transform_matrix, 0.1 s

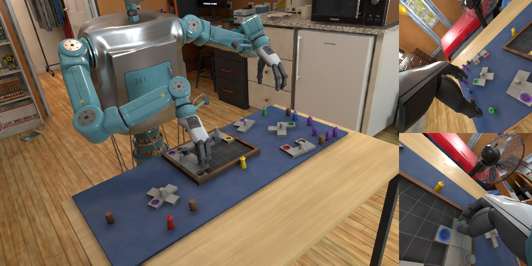R 564 -64 823, 3 -4 -100, 97 -26 4, 7, tips 14 35 125, 24 57 125, 6 57 125. L 474 326 930, 0 0 -100, -100 1 0, 83, tips 15 3 124, 24 -92 125, 6 -97 125. Base. Camera 1234 -482 1341, -74 47 -48, 58 81 -11
right matrix: 0.260 0.965 0.028 0.564 0.965 -0.259 -0.038 -0.064 -0.029 0.037 -0.999 0.823; gripper: 0.007; thumb: 0.014 0.035 0.125; index: 0.024 0.057 0.125; middle: 0.006 0.057 0.125
left matrix: -0.011 -1.000 0.004 0.474 -1.000 0.011 -0.003 0.326 0.003 -0.004 -1.000 0.930; gripper: 0.083; thumb: 0.015 0.003 0.124; index: 0.024 -0.092 0.125; middle: 0.006 -0.097 0.125
base: 0.000 0.000 0.000

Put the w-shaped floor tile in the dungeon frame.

right matrix: 0.260 0.965 0.028 0.564 0.965 -0.258 -0.038 -0.064 -0.030 0.037 -0.999 0.822; gripper: 0.011; thumb: 0.014 0.033 0.124; index: 0.024 0.059 0.125; middle: 0.006 0.060 0.125
left matrix: -0.055 -0.998 0.004 0.472 -0.998 0.055 -0.003 0.312 0.003 -0.004 -1.000 0.922; gripper: 0.062; thumb: 0.015 -0.009 0.124; index: 0.024 -0.080 0.125; middle: 0.006 -0.085 0.125
